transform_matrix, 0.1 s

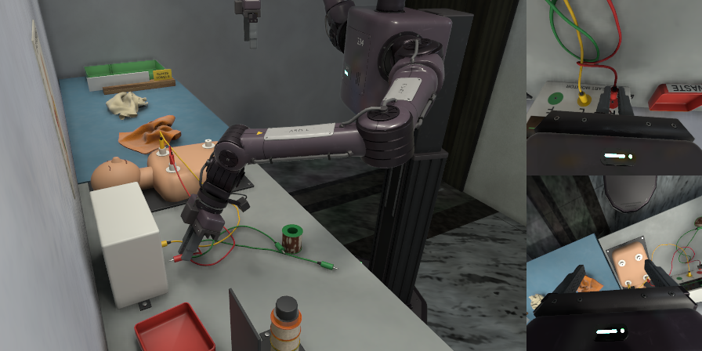R 400 -191 1216, 0 0 -100, 0 100 0, 110. L 629 340 861, 48 14 -87, -28 96 0, 13. Base. Camera 581 1054 1448, -15 -86 -49, -98 17 1
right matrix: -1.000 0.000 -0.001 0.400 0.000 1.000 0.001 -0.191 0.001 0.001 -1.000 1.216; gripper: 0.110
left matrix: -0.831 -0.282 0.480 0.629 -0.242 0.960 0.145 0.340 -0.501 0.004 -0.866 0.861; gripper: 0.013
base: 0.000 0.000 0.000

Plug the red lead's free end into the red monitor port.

right matrix: -1.000 0.000 -0.001 0.400 0.000 1.000 0.002 -0.191 0.001 0.002 -1.000 1.216
left matrix: -0.831 -0.281 0.479 0.631 -0.241 0.960 0.145 0.341 -0.501 0.005 -0.866 0.860; gripper: 0.000
